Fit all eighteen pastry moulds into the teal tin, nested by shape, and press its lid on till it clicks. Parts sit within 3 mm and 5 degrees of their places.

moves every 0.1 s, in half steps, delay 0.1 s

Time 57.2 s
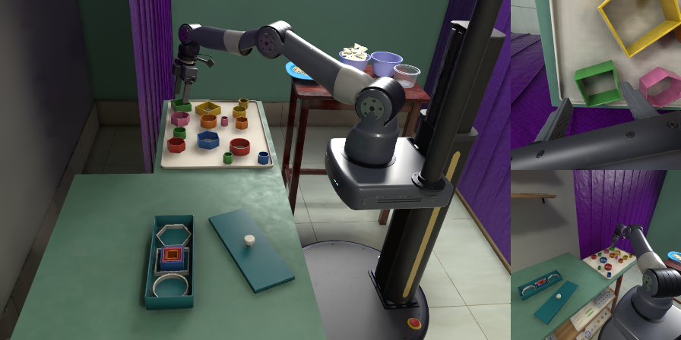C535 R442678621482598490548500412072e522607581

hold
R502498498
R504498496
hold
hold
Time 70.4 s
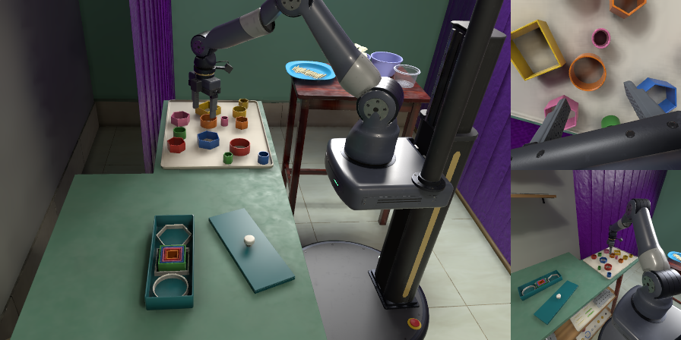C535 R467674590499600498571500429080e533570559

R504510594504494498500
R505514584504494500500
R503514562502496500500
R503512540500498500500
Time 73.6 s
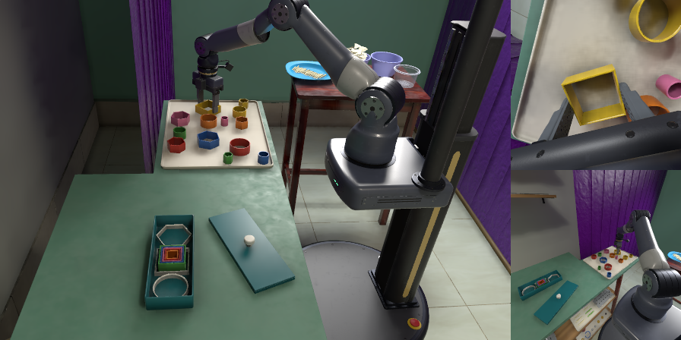C535 R468684614500600500575500434065e529584574

R500438480
R500444450500502500500
R499460418500504500500
R498476400500504500500
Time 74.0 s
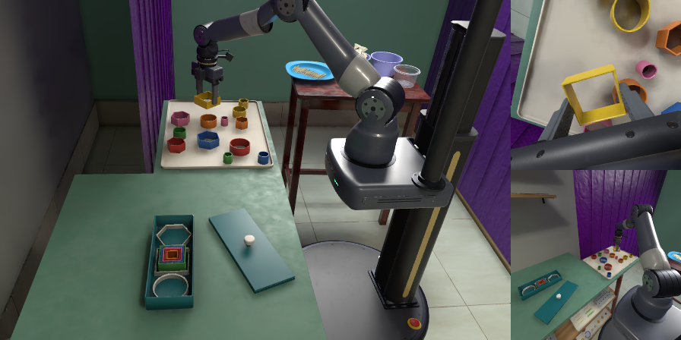C535 R468672606500600500574500433065e532576570

R498488396500506500500
R499494394500508500500
R500496396500508500500
R500498396498510500500
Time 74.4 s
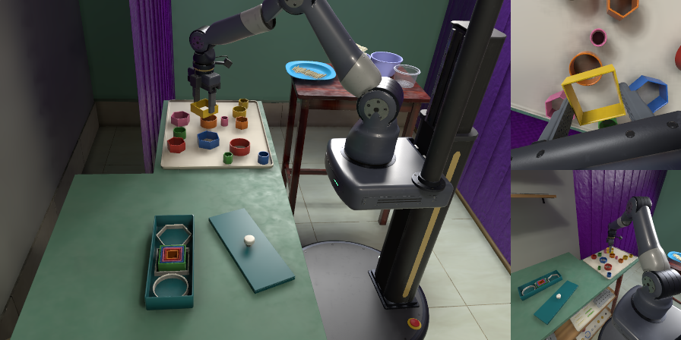C535 R467669583500600501571501430065e534568557

R499498394498510500500
R499498394500512500500
R499498394500514500500
R498498396498514500500
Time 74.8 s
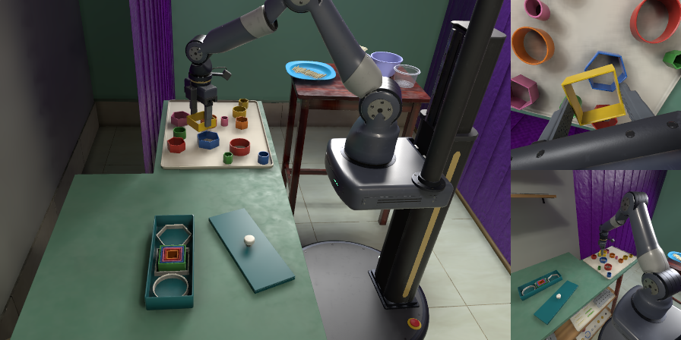C535 R467669559500600501564501423065e535563546

R497498394498514500500
R499498394500514500500
R500498396500514500500
R499498394498516500500
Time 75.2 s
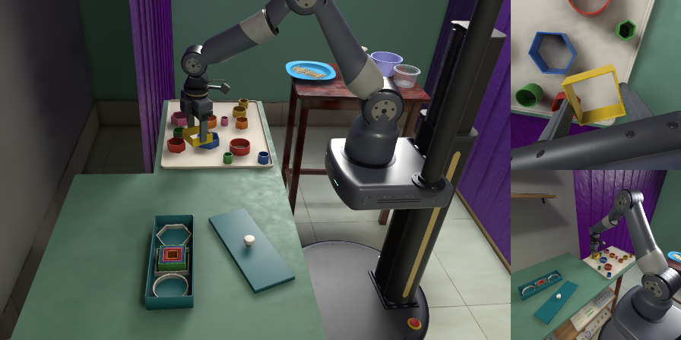C535 R467669536500600501555500417065e535562535

R498500398498516500500
R498500396498516500500
R499498394498516502500
R499498394500516502500
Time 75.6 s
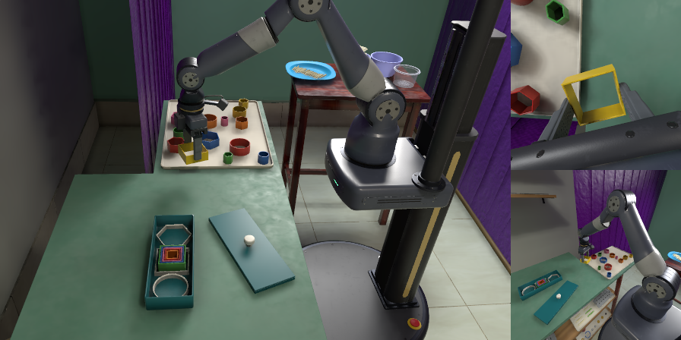C535 R467670512500600500545500411065e535562524

R498498398500516500500
R500500396498516500500
R500498396498516500500
R498498396498514500500
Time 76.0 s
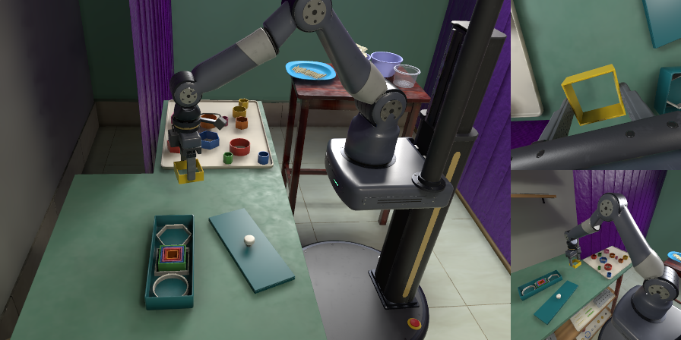C535 R466669489500600500533500406065e534565512

R497500394498514500500
R500500396500514500500
R500498398500512500500
R500498396498512502500
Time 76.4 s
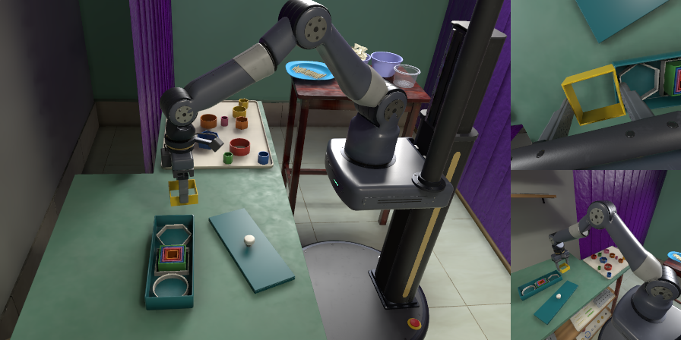C535 R466669465501600501523501403065e533571501

R500500396498512502500
R500504396498510500500
R498510400498508500500
R499516412500506500500
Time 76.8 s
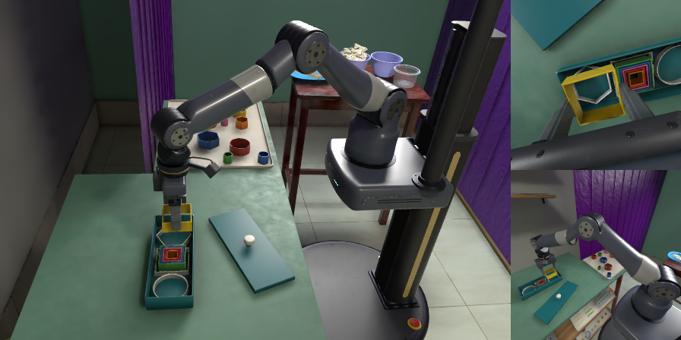C535 R466670445500600500515500401065e531581489

R500520428500504500500
R500518452498504500500
R500512474
R501504490
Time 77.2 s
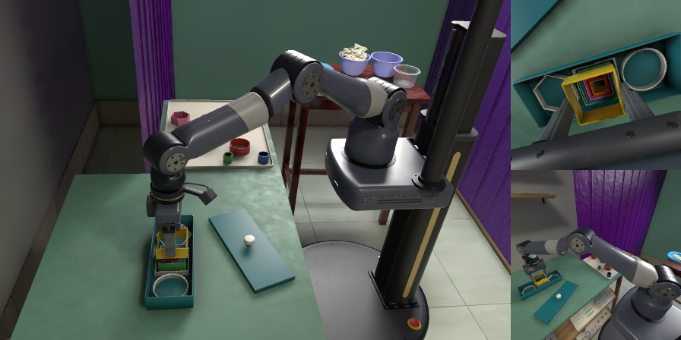C535 R466675428501600500511500401065e529594479

hold
hold
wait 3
R500498504
R500498506
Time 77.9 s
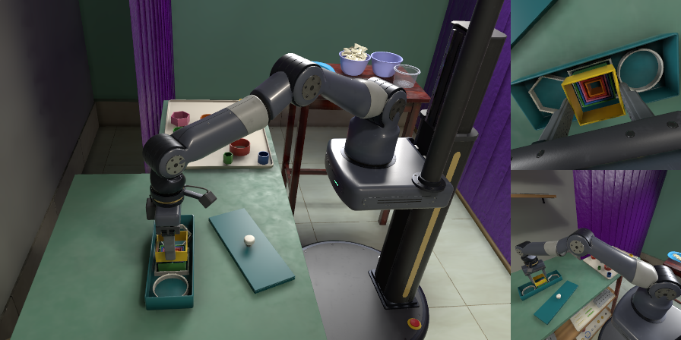C535 R466675427501600500511500401065e529596478

hold
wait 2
R502500502
R502504500
R502508500
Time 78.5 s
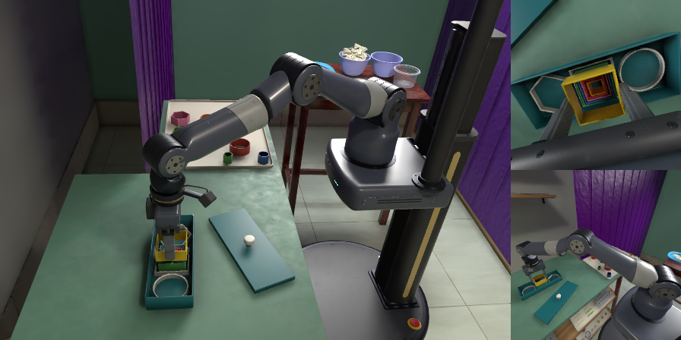C535 R466675427500600500511500401065e529596479

R502508502
R502508502
R500508502
R500508502
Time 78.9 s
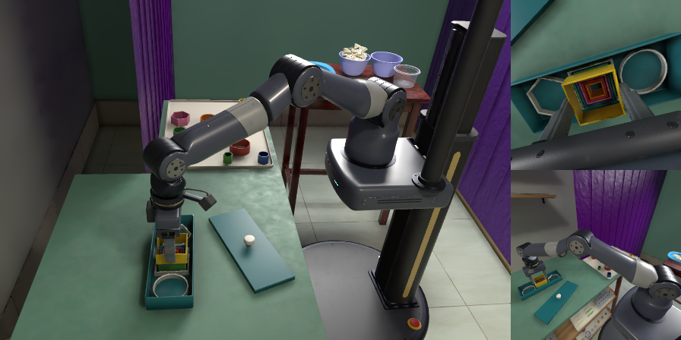C535 R466677427501600500511500401065e529597478

R502506502
R502506502
R502508502
R500508502
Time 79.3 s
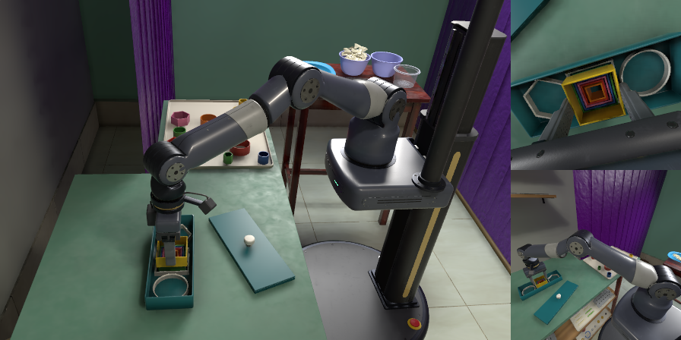C535 R466680427501600500511500401065e529598478

R500508502
R502508502
R502508502
R502508502
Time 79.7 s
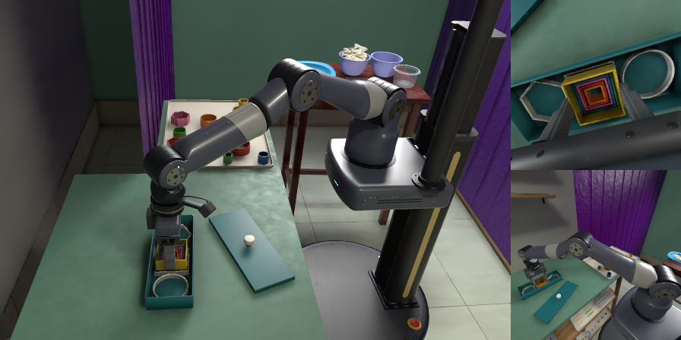C535 R465682427501600500511500401065e528599478

R502508502
R502508502
R500506502
R500504502
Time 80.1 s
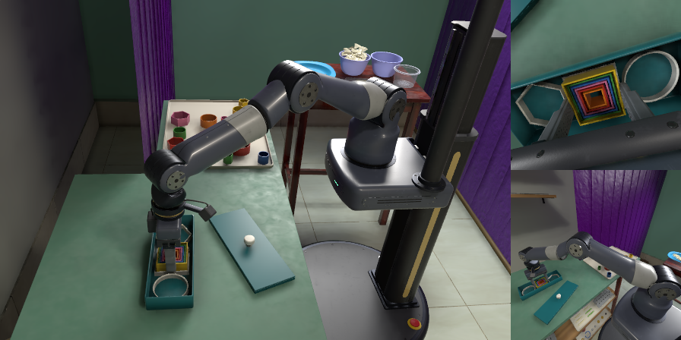C535 R466684427501600500511500401065e528600477

hold
hold
R502498504500500502500
hold
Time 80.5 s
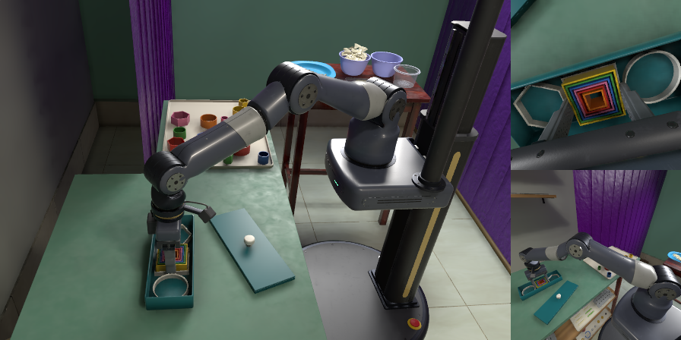C535 R465685427501600500511500401065e528601477

R502498502
R500498500500500500510
R500498502500500500508
R502498502
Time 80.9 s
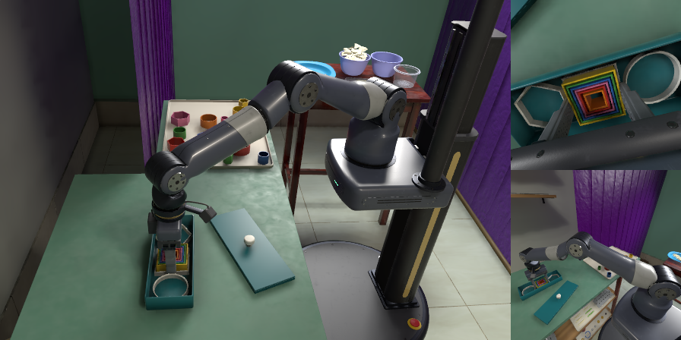C535 R465685427500600500511500401067e528600477

hold
R502490502
R500478502
R501464508
